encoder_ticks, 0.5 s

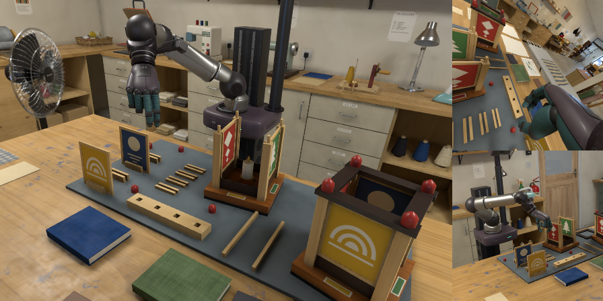R joints 43 58 91 75 -53 61 -9, 641 87 216, 1 4 -100, 74 67 3, 25, tips 15 27 124, 23 67 126, 6 67 125, -10 40 66, -21 39 60. Torso joints 614. Base. Camera 1188 607 493, -79 -44 -44, -50 86 5
2538,2710,3085,2896,1450,2737,1943,25,15,27,124,23,67,126,6,67,125,-10,40,66,-21,39,60,614,0,0,2048

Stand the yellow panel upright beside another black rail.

2489,2664,2897,2781,1363,2695,2218,26,15,26,125,23,67,126,6,67,125,-10,41,66,-21,39,60,614,0,0,2048
